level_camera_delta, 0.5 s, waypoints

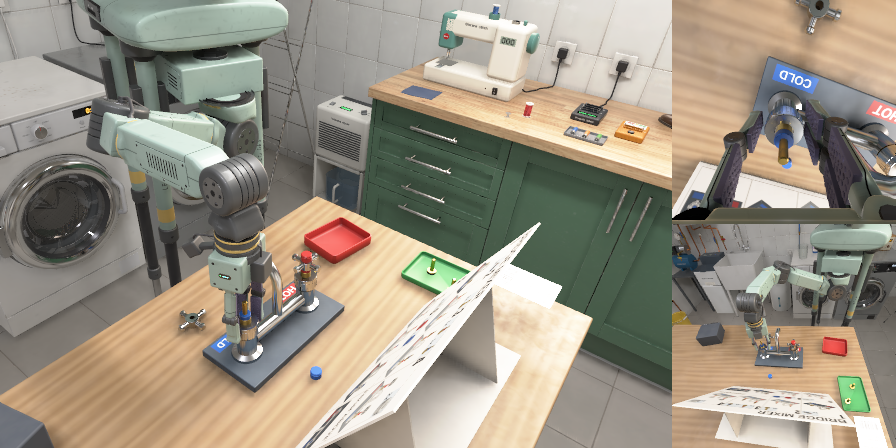R -115 594 589, 0 100 -2, 29 2 96, 46. Base. Camera 681, 3 56 83, 100 -6 0

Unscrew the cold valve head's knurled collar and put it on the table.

R500500500500500500483 B500500500
